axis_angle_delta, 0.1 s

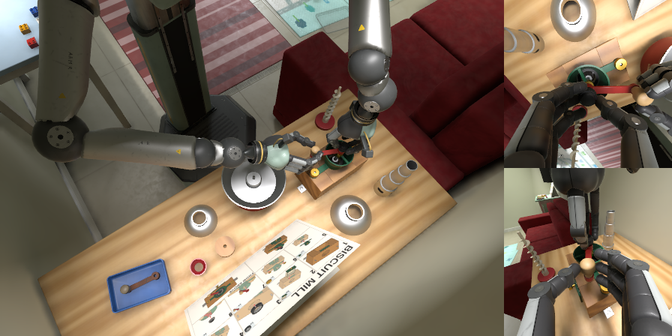R 600 -35 191, 52 79 -31, 84 -55 0, 22, tips 0 -20 146, 23 19 146, 0 19 147, -23 19 146. L 647 45 194, -1 0 -100, -64 -77 1, 20, tips 0 19 145, 23 -10 145, 0 -19 146, -23 -8 144. Base. Camera 741 -427 977, -26 28 -92, 70 72 2

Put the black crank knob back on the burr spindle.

right position: 0.0 0.0 0.0; gripper: 2.1; thumb: 0.0 0.0 -0.1; index: 0.0 0.0 0.0; middle: 0.0 0.0 0.0; ring: 0.0 0.0 0.0
left position: 0.0 0.1 0.0; rotation: 0.08 -0.23 0.97 1.0; gripper: 0.6; thumb: 0.0 -0.4 -0.1; index: 0.0 0.2 -0.1; middle: 0.0 0.3 0.0; ring: 0.0 0.0 0.0
base: 0.0 0.0 0.0
